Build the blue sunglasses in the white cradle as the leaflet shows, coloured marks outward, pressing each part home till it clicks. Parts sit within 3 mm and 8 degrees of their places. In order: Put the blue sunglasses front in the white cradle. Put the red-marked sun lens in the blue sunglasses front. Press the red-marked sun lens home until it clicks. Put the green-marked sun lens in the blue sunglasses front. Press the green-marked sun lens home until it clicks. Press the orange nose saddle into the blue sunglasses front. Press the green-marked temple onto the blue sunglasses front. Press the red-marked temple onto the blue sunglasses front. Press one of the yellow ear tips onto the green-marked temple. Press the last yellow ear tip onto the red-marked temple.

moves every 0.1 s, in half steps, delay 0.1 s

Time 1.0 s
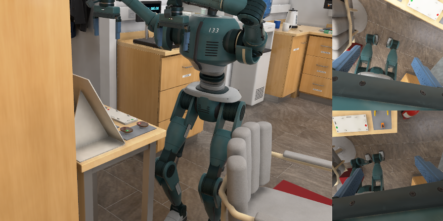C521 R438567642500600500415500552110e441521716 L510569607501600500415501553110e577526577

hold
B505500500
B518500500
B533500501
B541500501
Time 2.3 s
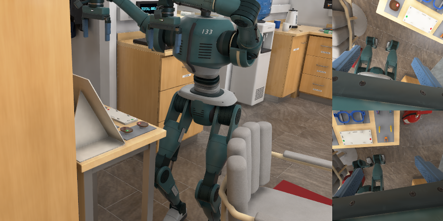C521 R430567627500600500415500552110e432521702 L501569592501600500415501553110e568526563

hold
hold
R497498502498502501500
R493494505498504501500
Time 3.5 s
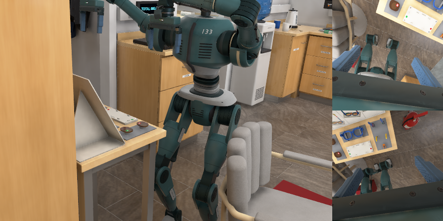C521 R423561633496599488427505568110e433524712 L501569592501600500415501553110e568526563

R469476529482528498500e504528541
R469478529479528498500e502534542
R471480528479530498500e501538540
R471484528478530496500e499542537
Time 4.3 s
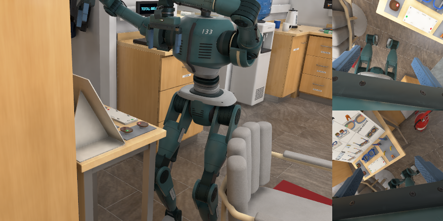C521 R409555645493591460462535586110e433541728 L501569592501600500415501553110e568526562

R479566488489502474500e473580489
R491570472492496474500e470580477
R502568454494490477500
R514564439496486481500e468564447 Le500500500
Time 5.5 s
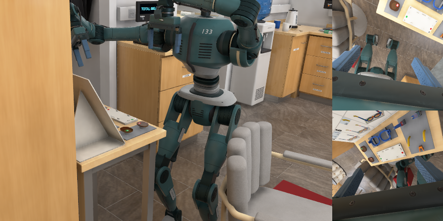C521 R422589606536587466454548575110e416573693 L501569592501600500415501553110e568526563

R554530426515480511500e502476416
R549528434515482514500e507470415
R543524443514484517500e509468425
R536520450511486519500e515466431
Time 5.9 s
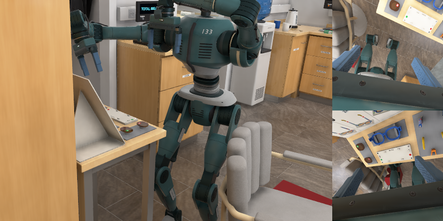C521 R433596591533593482441535572110e417568674 L501569592501600500415501553110e568526563

R531514457512488521500e518458441
R524512464510490522500e518460446
R517508469510492522500e520464452
R513504474509492520500e521464456
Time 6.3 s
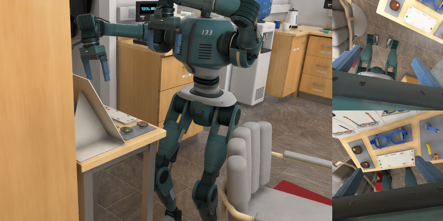C521 R439598582519598492430519569110e420560660 L501569592501600500415501553110e568526563

R510506479508494519500e519470465
R505502482505494518500e518470473
R501500487503496515500e514478478
R499498488504498512500e513480484
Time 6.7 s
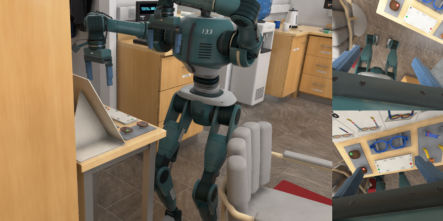C521 R441600577506600498425505566110e424553652 L501569592501600500415501553110e568526562

R499498491501498509500e509484489
R501498494502498506500
hold
R500500500
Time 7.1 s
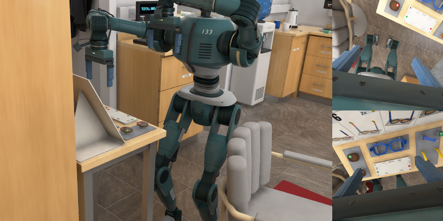C521 R441599576500600500425500566110e426550649 L501569592501600500415501553110e568526563

hold
hold
R500514500500500500460
R500528500500500500460
R498546501500500500460
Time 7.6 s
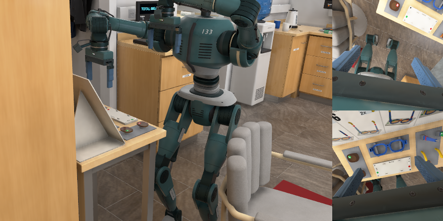C521 R441601576500600500425500566105e426551649 L501569592501600500415501553110e568526563

R497556502498502501460
R497562502498502501460
R498564501500500500460
R500566500500500500500
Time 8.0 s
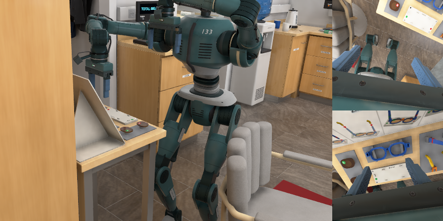C521 R441611576500600500425500566073e425556650 L501569592501600500415501553110e568526563

R500566500
R500564500
R500564500
R500560500
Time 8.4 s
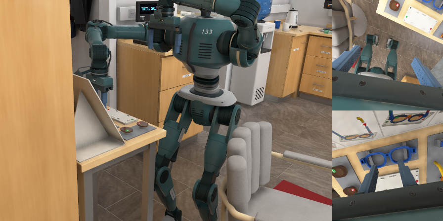C521 R441625576500600500425500566042e425562649 L501569592501600500415501553110e568526563

R500556500e503520493
R500542500e502512496
R500528500
R500514500
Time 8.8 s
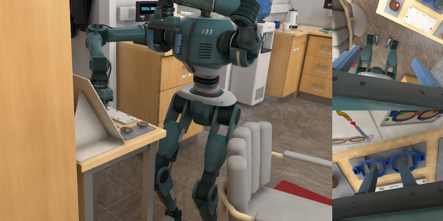C521 R441637576500600500425500566042e425566648 L501569592501600500415501553110e568526563

hold
hold
R500498500500500500460
R500498500500500500460
R500500500500500500461
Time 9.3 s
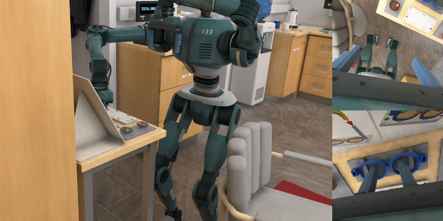C521 R441638576500600500425500566042e425567648 L501569592501600500415501553110e568526563

hold
hold
hold
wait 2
R501484502
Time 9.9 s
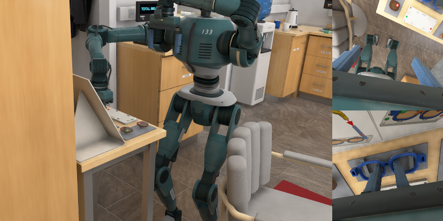C521 R441638576500600500425500566026e425567648 L501569592501600500415501553110e568526563

R508468509
R527462528
R544470550
R555486562
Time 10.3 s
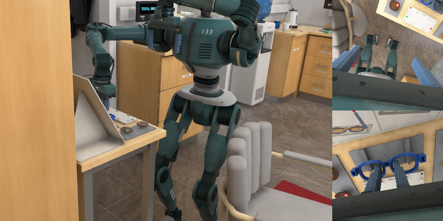C521 R443633579500600500425500566026e424565650 L501569592501600500415501553110e568526563

R556500563500498500500
R543512548
R525518529
R511516512
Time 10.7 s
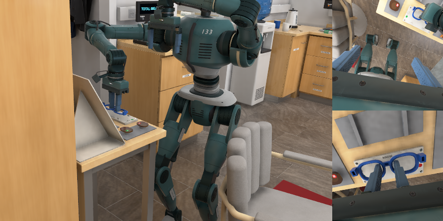C521 R455633591499600499425500566026e421564657 L501569592501600500415501553110e568526563

hold
hold
hold
R505508507
R509518513500502500500
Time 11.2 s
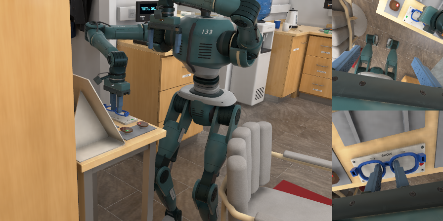C521 R455634592499600499425500566026e421565658 L501569592501600500415501553110e568526563

R506520513
R501516504
R500516500
R502518499
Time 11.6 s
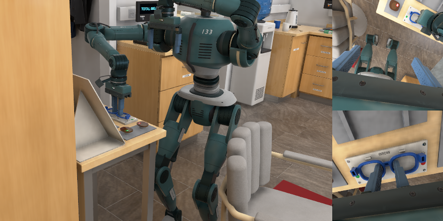C521 R456637594499600499425500566026e421566658 L501569592501600500415501553110e568526563

hold
R500506500
hold
hold
hold
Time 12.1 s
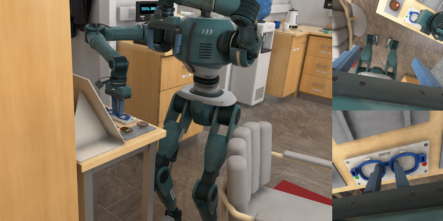C521 R457639594500600499425501566026e421567658 L501569592501600500415501553110e568526563

R500500500500500500500
hold
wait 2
R500500500500500500511
hold
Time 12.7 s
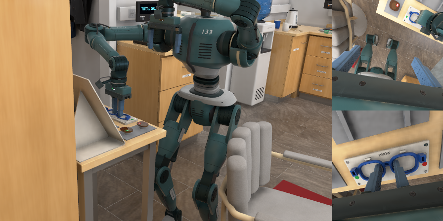C521 R457639594500600499425501566026e421567658 L501569592501600500415501553110e568526563

hold
hold
R502492499500502500515
R505474497500510500500
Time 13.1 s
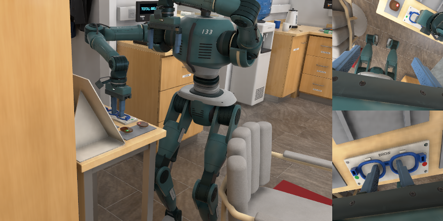C521 R457639594500600499425501566041e420567658 L501569592501600500415501553110e568526563

R514460485500528500500
R535460466500556500500
R550470453500578500500
R555486450500588500500
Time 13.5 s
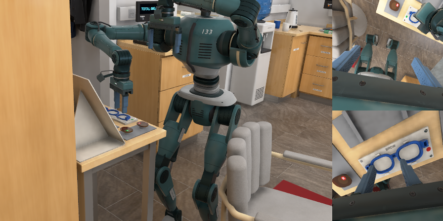C521 R462631590500600499447501585052e422564655 L501569592501600500415501553110e568526563

R552494452500590500500
R550498453498590501500e536496443
R550498453498590501500e537494448
R553496451497590499500e541496447
